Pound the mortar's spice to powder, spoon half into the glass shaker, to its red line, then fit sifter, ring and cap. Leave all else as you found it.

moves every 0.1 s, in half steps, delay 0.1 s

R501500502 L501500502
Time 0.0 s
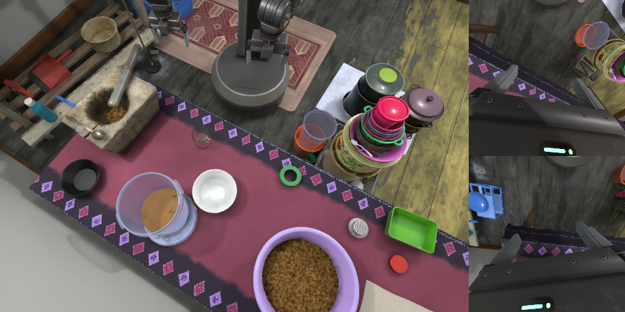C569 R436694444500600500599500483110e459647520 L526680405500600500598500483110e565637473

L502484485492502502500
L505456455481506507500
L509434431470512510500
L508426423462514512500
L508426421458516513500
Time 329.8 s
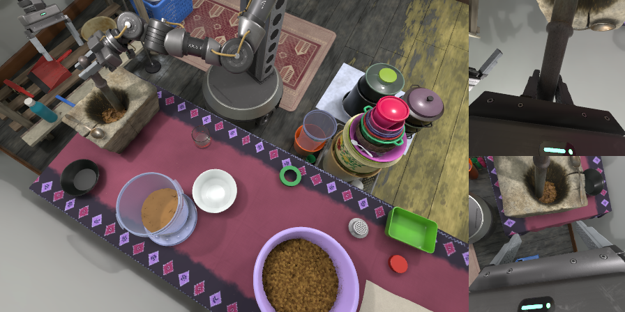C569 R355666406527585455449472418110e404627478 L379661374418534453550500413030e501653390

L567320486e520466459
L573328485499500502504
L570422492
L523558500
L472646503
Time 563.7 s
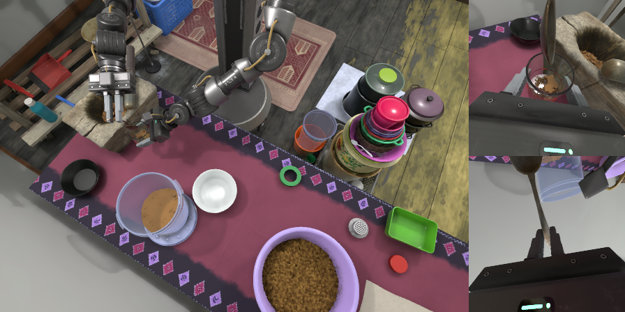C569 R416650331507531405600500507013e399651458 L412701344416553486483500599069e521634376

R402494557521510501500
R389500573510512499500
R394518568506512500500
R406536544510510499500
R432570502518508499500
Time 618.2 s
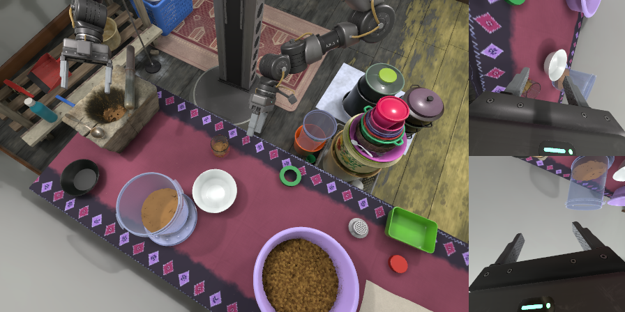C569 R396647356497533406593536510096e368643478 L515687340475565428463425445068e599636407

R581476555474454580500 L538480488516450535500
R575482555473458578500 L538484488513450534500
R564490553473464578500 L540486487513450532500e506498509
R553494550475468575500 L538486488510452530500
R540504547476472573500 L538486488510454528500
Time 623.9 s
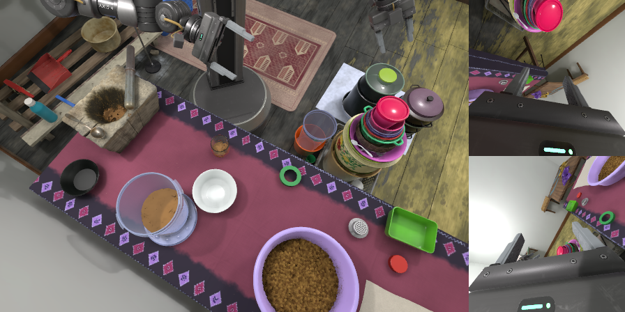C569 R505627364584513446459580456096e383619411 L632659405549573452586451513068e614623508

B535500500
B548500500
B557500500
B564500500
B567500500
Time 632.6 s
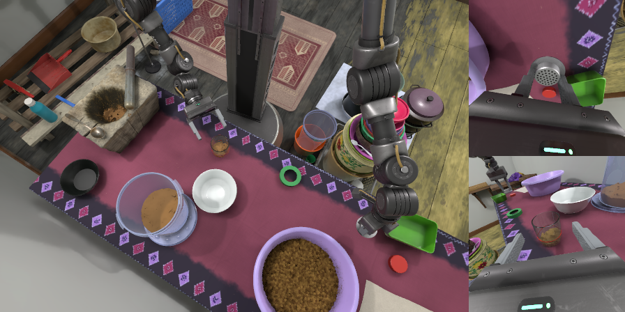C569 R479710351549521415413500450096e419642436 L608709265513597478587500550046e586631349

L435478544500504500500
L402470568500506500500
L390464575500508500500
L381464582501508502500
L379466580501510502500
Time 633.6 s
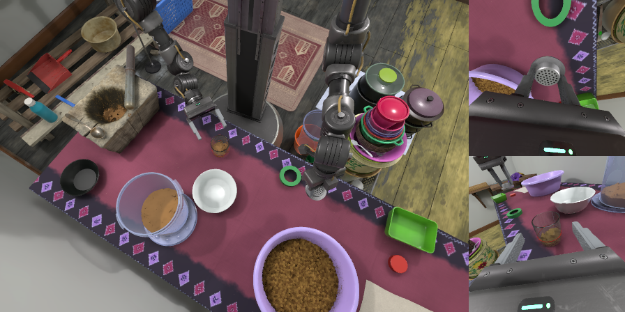C569 R479710351549521415413500450096e419642436 L562697295511597476592499539046e577642383

L368486573501514502500
L368488571501514502500
L368488571501512502500
L368490571501512502500
L368492571501512502500
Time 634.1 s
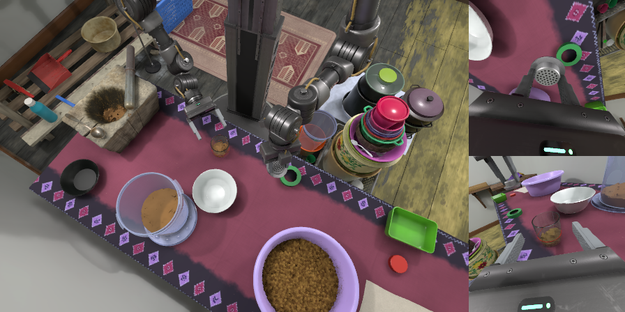C569 R479710351549521415413500450096e419642436 L531693313508597475596500529046e583641380

L366496573502512499500
L368500573502510501500
L377506568501508502500
L392512562501506502500
L414516550500506500500
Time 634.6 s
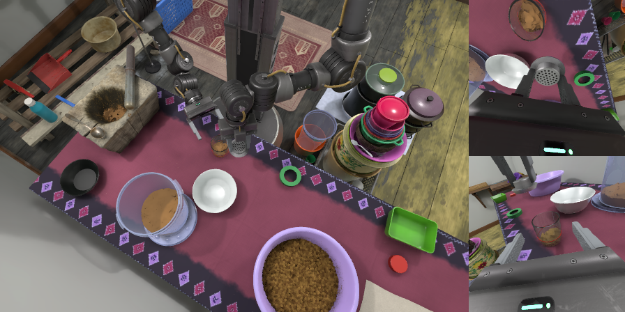C569 R479710351549521415413500450096e419642436 L499693330505597475598500520046e571641367

L436514538
L463510522
hold
hold
hold
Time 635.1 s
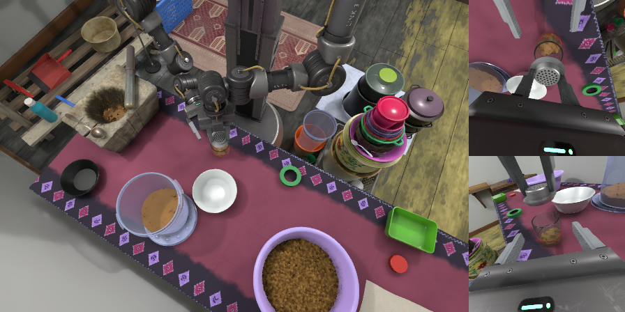C569 R479710351549521415413500450096e419642436 L485696339505597474598500518046e560640364

L496524507
L491546513
L493552512
L497538505
L501520502
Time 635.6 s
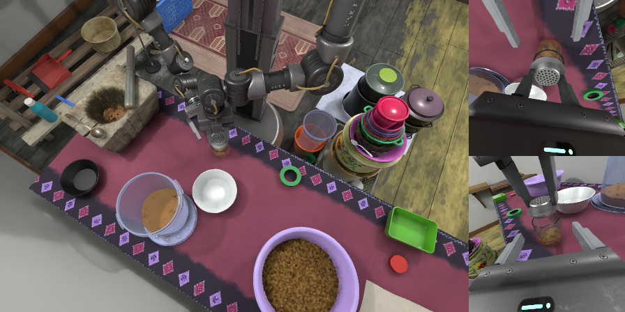C569 R479710351549521415413500450096e419642436 L484702340505597474598500518046e558641365

hold
hold
hold
L498506501
L500512500
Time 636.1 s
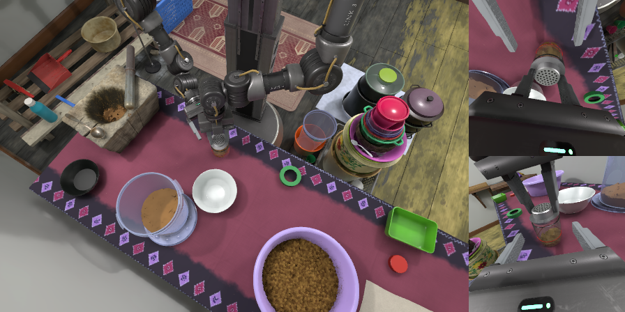C569 R479710351549521415413500450096e419642436 L484705341505597474598500518046e558641366

L500514500
L500510500
L501512502
L502514501
hold
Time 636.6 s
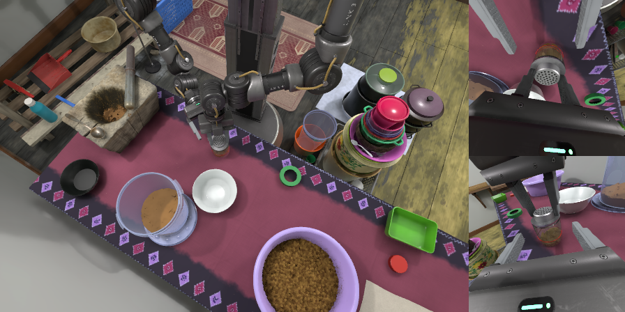C569 R479710352549521415413500450096e419642436 L484707341505597474598500518047e558641366

hold
hold
L500502500
hold
hold
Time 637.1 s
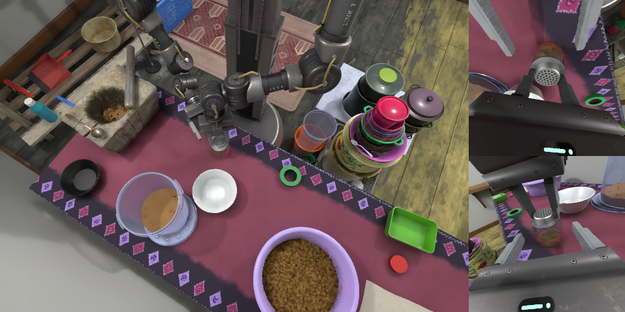C569 R479710352549521415413500450096e419642436 L484708341505597474598500518046e557641366

L500502500500500500518
hold
hold
hold
hold
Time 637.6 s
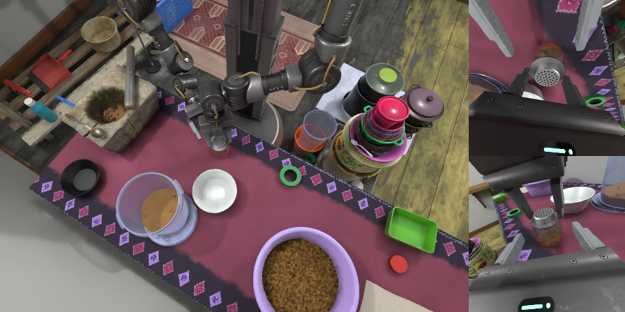C569 R479710351549521415413500450096e419642436 L484709341505597474598500518064e557641366

hold
L502468501
L513440501
L547438483502500501500
L590460464506500500538
L618482446511500501500
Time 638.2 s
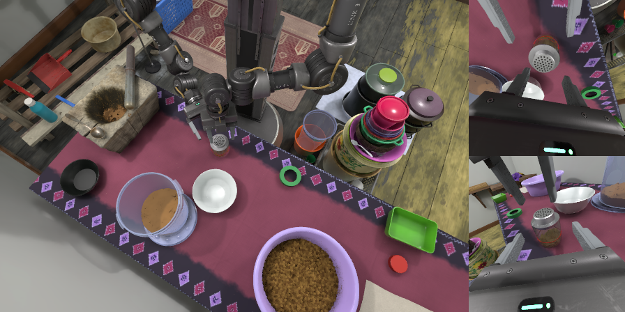C569 R478710351549521415413500450096e419642436 L490699339504597475598500518064e562641365

L625498442513500503500
L628514443515500502500
L626524445515500502500
L627534449517500502500
L628540451517500502500
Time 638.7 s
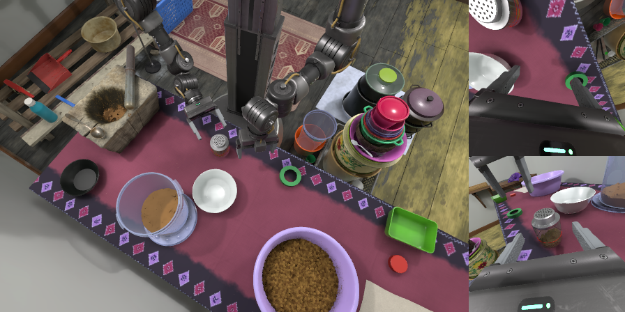C569 R479710352549521415413500450096e419642436 L520700325502599488598501517102e573643386

L622544455515500500500
L615542457513500501500
L596536464509500502500
L574526474506498500500e495500472
L541514485
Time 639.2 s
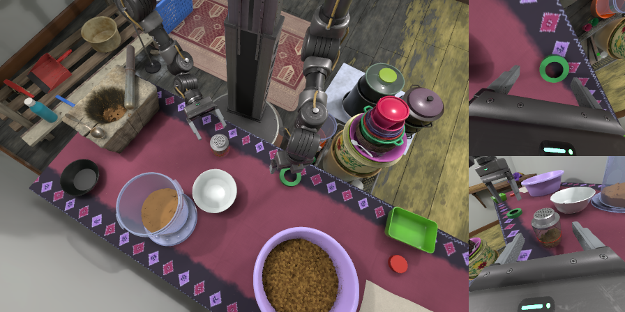C569 R479710351549521415413500450096e419642436 L546710315499600499599501517102e562644391

hold
L502502499500500500500
hold
hold
R510518483 L502532499
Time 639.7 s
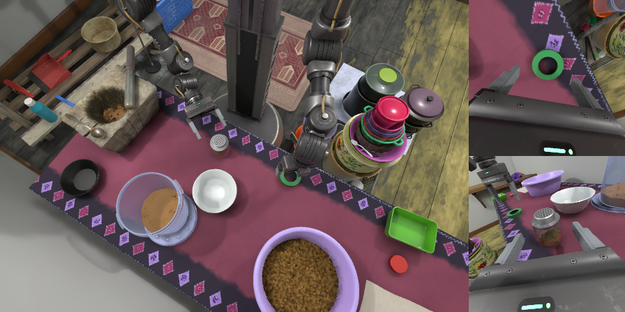C569 R479710351549521415413500450096e419642436 L550711314500600500598500518102e563644389

R519534464 L504560501
R524536456 L507568502
R521528461 L504556499
R517518471 L500544500
R516512473 L499534502
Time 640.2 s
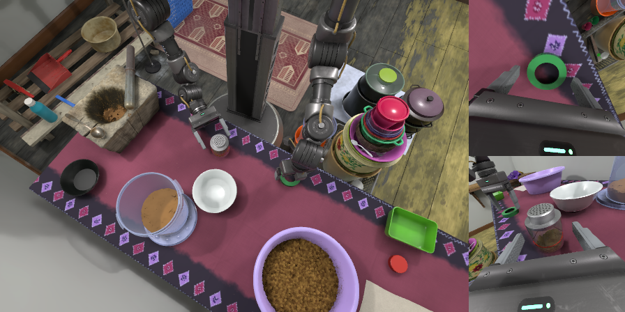C569 R483717344549521415414500450096e431643428 L551724314500600500598500518102e566644386

R514510474 L501520502
R516508475 L500508500
R510506483
hold
hold
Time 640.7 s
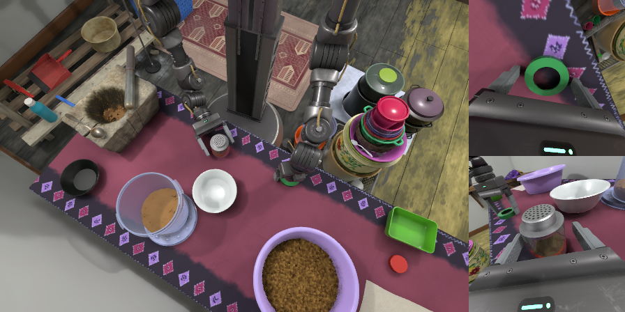C569 R486719338549521415414500450096e440643421 L551727314500600500598500518102e567644384

R498500501500500500460 L498498501500500500460
R500500500500500500460 L498500501500500500460
R500500500500500500460 L500500500500500500460
R500500500500500500460 L500500500500500500460
R500500500500500500490 L500500500500500500460
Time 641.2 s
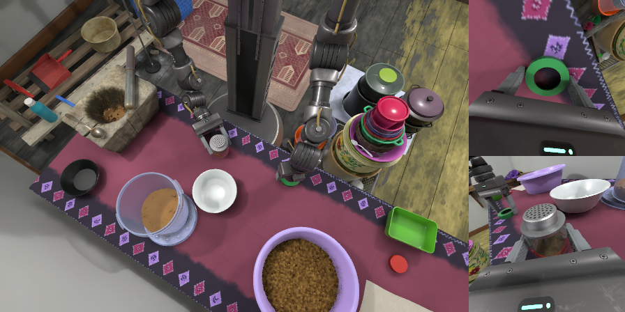C569 R486719338549521415414500450069e440642420 L551727314500600500598500518079e567644384

R500500500500500500490 L500500500500500500490
R500500500500500500490 L500500500500500500490
L500500500500500500490
hold
hold
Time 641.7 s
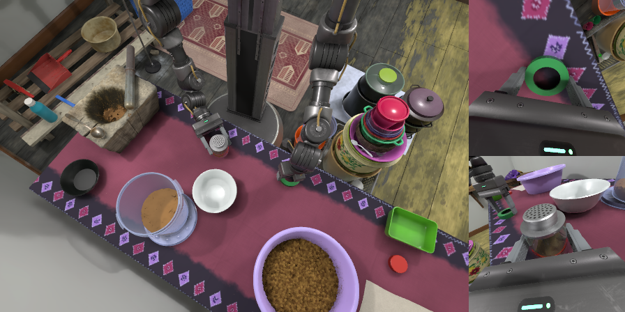C569 R486719338549521415414500450069e440642420 L551727314500600500598500518078e567644384

hold
hold
L500470500
L500442500
L500424500
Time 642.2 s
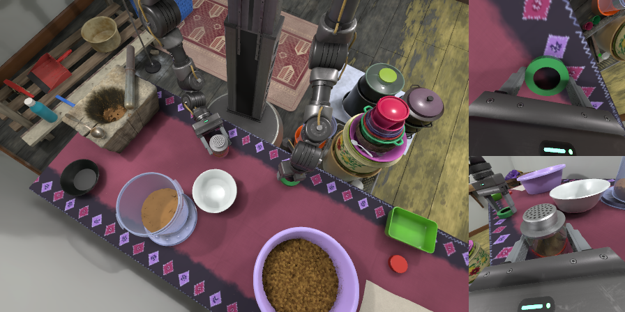C569 R486719338549521415414500450069e440642421 L551724314500600500598500518078e567644385

L501430502
L501454502
L502480499
hold
L500500500
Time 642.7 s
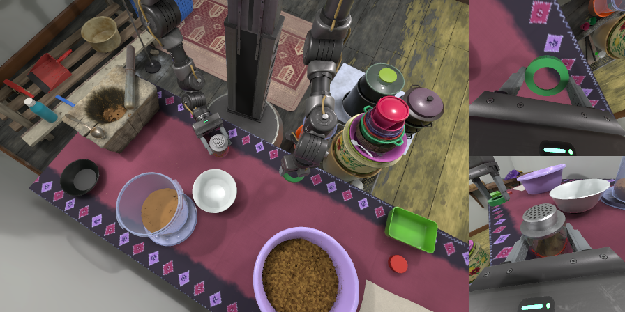C569 R486719338549521415414500450069e440642420 L551712314500600500598500518078e563644389

hold
L485490506
L460472515
L430454525
L410446535
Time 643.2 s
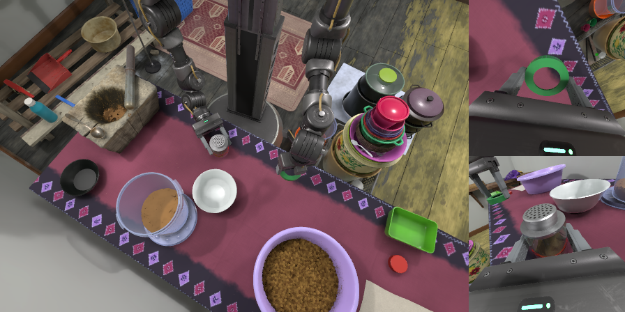C569 R486719338549521415414500450069e440642420 L546709316500600500598500518078e563644390

L395450541
L386458545
L382470546
L380478547
L378484547
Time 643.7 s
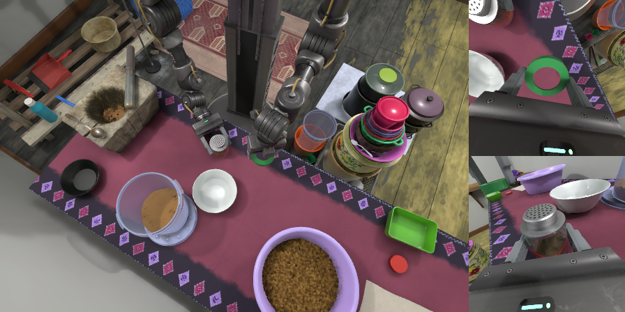C569 R486719338549521415414500450069e440642420 L520698326501600500598500518078e561644392

L377488550
L382494546
L394502543
L412508536
L431510529
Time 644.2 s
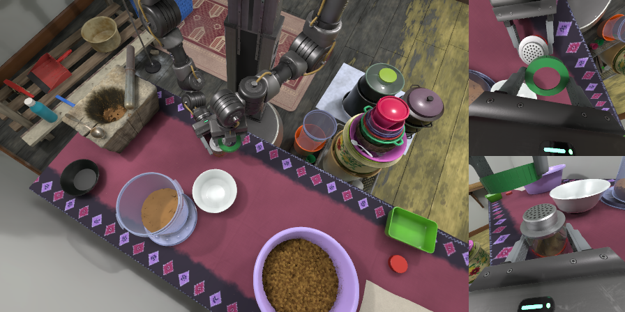C569 R486719338549521415414500450069e440642420 L492697338501600500598499518078e554644385

L453508519
L477504508
hold
L500500500
hold
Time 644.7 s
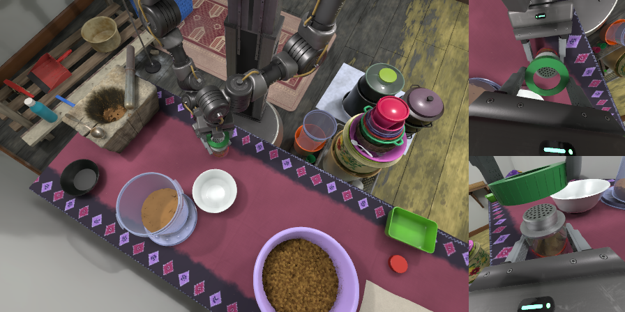C569 R486719338549521415414500450069e440642420 L484698341500600500598500518078e549643383

L500504500
L500524500
L501544502
L501546502
L500534500
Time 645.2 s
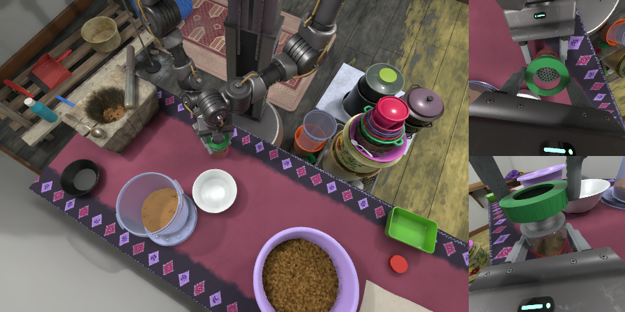C569 R486719338549521415414500450069e440642420 L484704342500600500598500518078e549643382

L500524500
L500520500
L500514500
L500512500
L500510500
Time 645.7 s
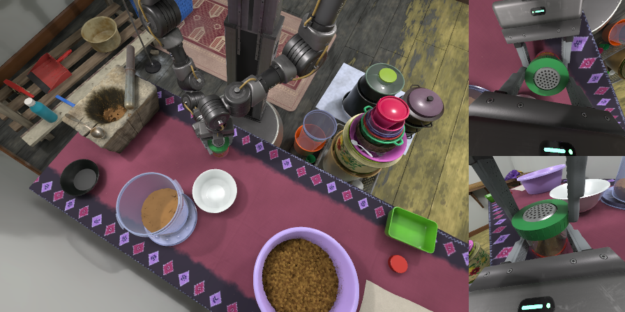C569 R486719338549521415414500450069e440642420 L483709341500600500598500518078e549643382

L500510500
hold
hold
L500504500500546500500
L500504500500590500500
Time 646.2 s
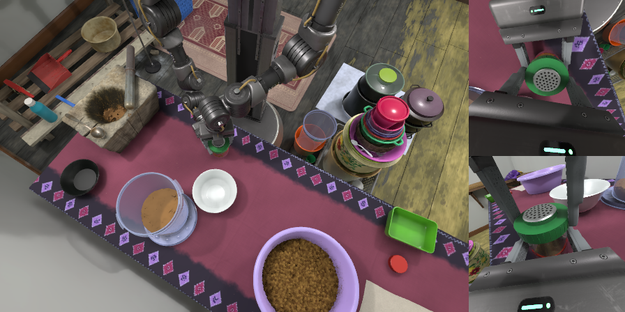C569 R486719338549521415414500450069e440642420 L484711341500600500599500517078e549643381

L500506500500618500500e503498472
L498506501500618500500
L498506501500618500500
L498506501500620500500
L498506501500620500500
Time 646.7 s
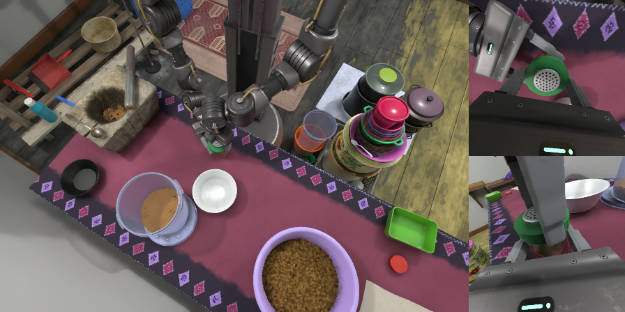C569 R486719338549521415413500450069e440643421 L484711341500600500570500429078e549642376

L498506501500620500500
L496506501500620500500e494484439
L496506501500620500500
L496506501500620500500
L496506501500618500500
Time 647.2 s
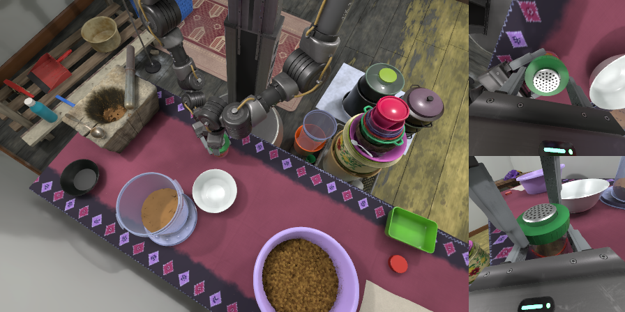C569 R486719338549521415413500450069e440642421 L484711341500600500478500403078e548639364

L496506501500620500500
L497506503500620500500
L497506503501620502500
L497506503501620502500
L497506503500620500500
